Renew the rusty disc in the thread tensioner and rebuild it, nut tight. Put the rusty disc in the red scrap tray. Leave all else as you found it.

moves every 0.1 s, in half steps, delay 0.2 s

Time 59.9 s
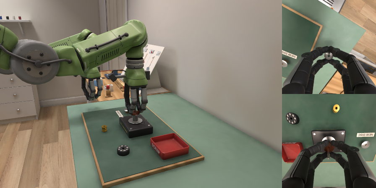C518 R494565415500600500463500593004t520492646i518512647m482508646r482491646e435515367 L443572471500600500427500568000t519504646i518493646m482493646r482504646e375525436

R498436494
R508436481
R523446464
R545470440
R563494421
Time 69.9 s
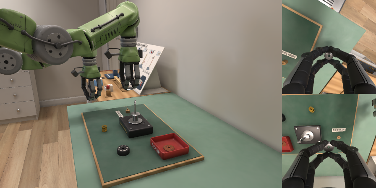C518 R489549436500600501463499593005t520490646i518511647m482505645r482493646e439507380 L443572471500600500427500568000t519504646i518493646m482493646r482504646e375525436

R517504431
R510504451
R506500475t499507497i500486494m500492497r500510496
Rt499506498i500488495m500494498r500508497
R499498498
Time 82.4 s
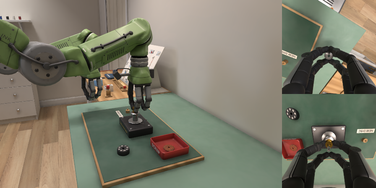C518 R498564417500600500463500593015t518485646i518516647m482506646r482493646e439516369 L443572471500600500427500568000t519504646i518493646m482493646r482504646e375525436

Rt500497500i500503500m500503500r500497500
Rt500494500i500506500m500507500r500492500
Rt500494500i500506500m500513500r500487500
Rt500497500i500504500m500512500
Ri500501500
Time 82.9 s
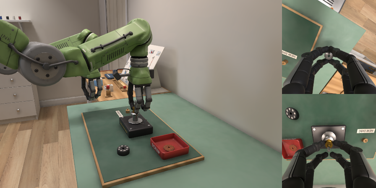C518 R498564417500600500463500593023t518481647i518520646m482510646r482489646e439516369 L443572471500600500427500568000t519504646i518493646m482493646r482504646e375525436

hold
hold
R499482498
R499462498
R499444498
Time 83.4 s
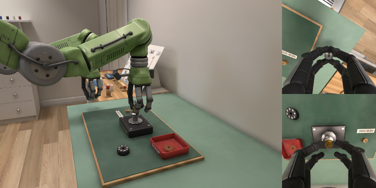C518 R498564417500600500463500593030t518477647i518523646m482522646r482478646e439516369 L443572471500600500427500568000t519504646i518493646m482493646r482504646e375525436

R496438495t500499500i500501500m500501500r500498500
R490440477
R485452454m500501500r500499500
R477476427498498501500
R469496405
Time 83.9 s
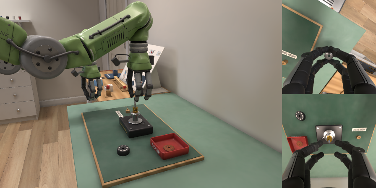C518 R497551415501600501463500593031t518477647i518524647m482523646r482477646e439512369 L443572471500600500427500568000t519504646i518493646m482493646r482504646e375525436

R466510394498500501500
R466516394
R468536403
R472558415
R480580442
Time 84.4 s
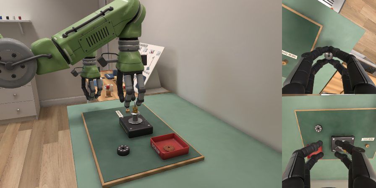C518 R490549392501600501463499593031t518477647i518524647m482523646r482476646e428514355 L443572470500600500427500568000t519504646i518493646m482493646r482504646e375525436

R490586467
R495574486
R496550495
R497524500
R499506498
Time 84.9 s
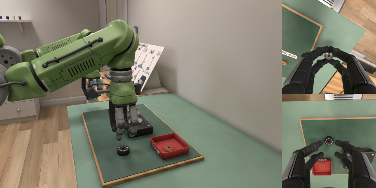C518 R486568379500600500463500593031t518477647i518524647m482523646r482476646e418524347 L443572471500600500427500568000t519504646i518493646m482493646r482504646e375525436

hold
R499498498
R497502500
R498518501
R500534500
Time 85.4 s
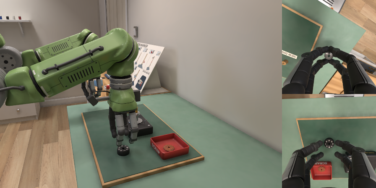C518 R486571379500600500463500593031t518477647i518524647m482523646r482476646e417525347 L443572471500600500427500568000t519504646i518493646m482493646r482504646e375525436

R499542498
R499540498
R497526500
hold
hold
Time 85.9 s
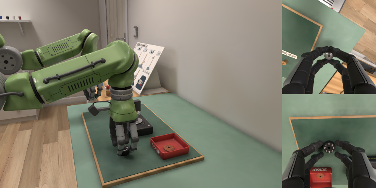C518 R486579379500600500463500593031t518477647i518524647m482523646r482476646e417527347 L443572471500600500427500568000t519504646i518493646m482493646r482504646e375525436

Rt500503500i500497500m500498500r500502500
Rt500505500i500495500m500495500r500504500
Rt500505500r500504500
Rt500505500i500495500m500495500r500504500
Rt500505500i500495500m500495500r500504500
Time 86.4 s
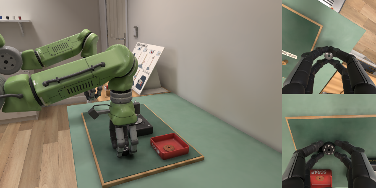C518 R486581379500600500463500593026t518479647i518522647m482521646r482478646e416528347 L443572471500600500427500568000t519504646i518493646m482493646r482504646e375525436

Rt500505500i500495500m500495500r500504500
Rt500499500i500499500m500501500r500504500
R499500498t500503498i500496498m500495498r500504498
Rt500507497i500491496m500490496r500508497
Rt500511496i500486494m500485494r500512495
